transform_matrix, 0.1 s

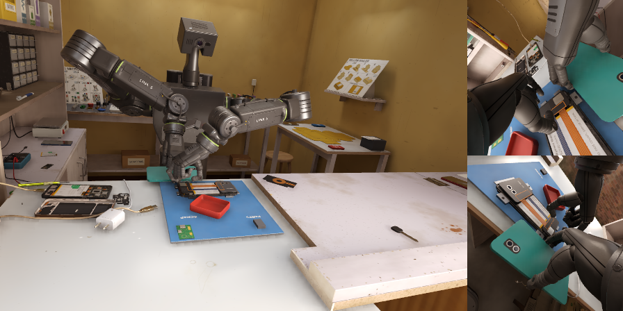R 399 -38 24, -12 -9 -99, 98 15 -13, 72, tips 13 -3 105, 20 82 105, 5 82 105, -9 36 47, -19 35 43. L 491 -8 33, 0 3 -100, -15 99 3, 21, tips 13 -16 90, 14 -63 91, 5 -37 63, -8 -34 55, -18 -33 50. Base. Camera 1260 -37 375, -93 19 -31, 16 98 12
right matrix: -0.157 0.980 -0.118 0.399 0.985 0.147 -0.095 -0.038 -0.075 -0.131 -0.988 0.024; gripper: 0.072; thumb: 0.013 -0.003 0.105; index: 0.020 0.082 0.105; middle: 0.005 0.082 0.105; ring: -0.009 0.036 0.047; little: -0.019 0.035 0.043
left matrix: -0.988 -0.154 -0.002 0.491 -0.154 0.988 0.035 -0.008 -0.003 0.035 -0.999 0.033; gripper: 0.021; thumb: 0.013 -0.016 0.090; index: 0.014 -0.063 0.091; middle: 0.005 -0.037 0.063; ring: -0.008 -0.034 0.055; little: -0.018 -0.033 0.050
base: 0.000 0.000 0.000

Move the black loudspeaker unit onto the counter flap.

right matrix: -0.158 0.978 -0.136 0.399 0.984 0.145 -0.102 -0.040 -0.080 -0.149 -0.986 0.020; gripper: 0.057; thumb: 0.015 0.032 0.104; index: 0.018 0.063 0.106; middle: 0.005 0.065 0.104; ring: -0.009 0.036 0.046; little: -0.018 0.035 0.043
left matrix: -0.988 -0.154 -0.003 0.492 -0.154 0.988 0.035 -0.007 -0.002 0.035 -0.999 0.033; index: 0.013 -0.063 0.091
